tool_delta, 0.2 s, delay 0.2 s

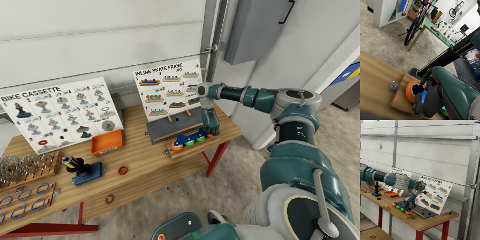R 163 524 392, 0 100 0, 27 0 -96, 14, tips 17 26 106, 18 67 108, 6 44 74, -10 40 66, -21 39 60. Base. Head -23 48. Camera 575, 0 74 67, 100 0 0

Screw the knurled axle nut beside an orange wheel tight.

R500500500500501503492t500505500i500495500m500500500r500500499l500500500 B500500500 E501500
